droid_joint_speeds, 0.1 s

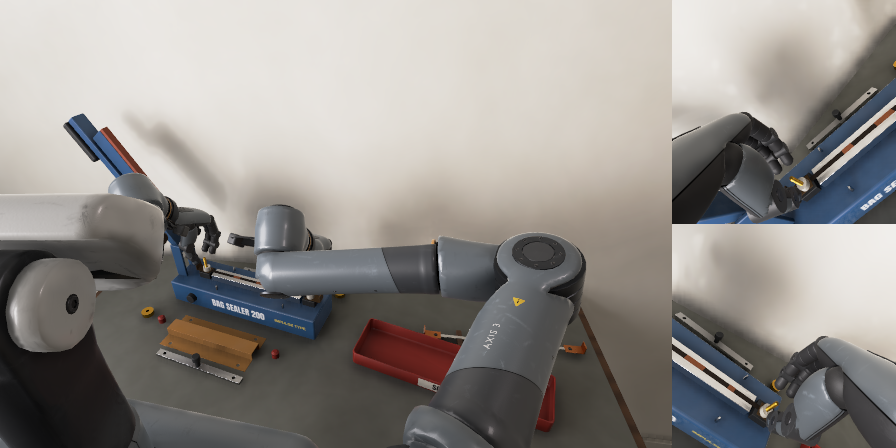R joints 94 50 -84 122 58 -86 104, 543 8 134, 5 0 -100, 99 -15 5, 26, tips 17 26 123, 25 68 124, 6 68 124, -13 40 67. L joints 33 70 -22 123 58 -76 36, 582 257 133, 4 5 -100, -97 22 -3, 26, tips 17 -26 123, 25 -68 124, 6 -68 125, -13 -40 67. Torso joints 529. Camera -59 -194 673, 82 19 -55, 22 -98 -2

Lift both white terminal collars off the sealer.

[-0.11, -0.05, -0.08, -0.02, -0.11, 0.05, 0.05, 0.73, 0.000, 0.000, 0.000, 0.000, 0.000, 0.000, 0.000, 0.000, 0.000, 0.000, 0.000, 0.000, -0.18, -0.02, -0.03, 0.04, -0.17, 0.18, 0.03, 0.73, 0.000, 0.000, 0.000, 0.000, 0.000, 0.000, 0.000, 0.000, 0.000, 0.000, 0.000, 0.000, -0.001]
